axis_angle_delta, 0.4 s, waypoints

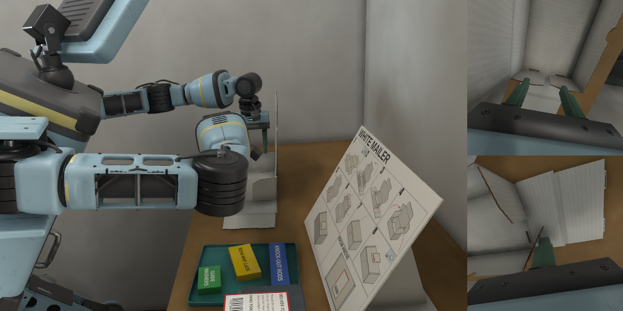R 501 13 35, 11 10 -99, -35 -93 -13, 0. L 639 229 81, 1 0 -100, -93 37 -1, 60. Base. Camera 271 -930 497, 24 91 -33, 96 -28 -9

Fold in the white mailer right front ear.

right position: 3.3 4.9 -0.2; rotation: 0.19 0.98 0.10 12.3
left position: -0.1 0.3 -1.7; rotation: 0.50 0.87 0.00 1.5; gripper: 6.2
base: 0.0 0.0 0.0
